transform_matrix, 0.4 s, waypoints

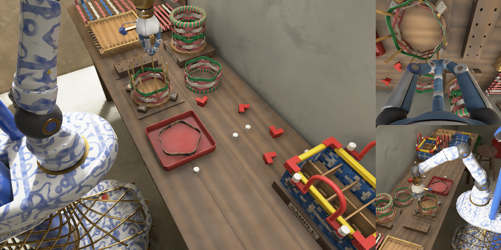R 473 224 164, 0 0 -100, 50 87 0, 0, tips 0 -5 145, 4 3 146, -4 2 146. Base. Camera 195 -593 757, 29 56 -77, 88 -48 -1
matrix: -0.866 0.501 0.004 0.473 0.501 0.866 0.003 0.224 -0.002 0.005 -1.000 0.164; gripper: 0.000; thumb: 0.000 -0.005 0.145; index: 0.004 0.003 0.146; middle: -0.004 0.002 0.146
base: 0.000 0.000 0.000

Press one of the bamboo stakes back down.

matrix: -0.866 0.501 -0.002 0.472 0.501 0.866 0.001 0.224 0.002 0.000 -1.000 0.162; thumb: 0.000 -0.001 0.144; index: -0.003 -0.002 0.142; middle: 0.004 -0.002 0.142
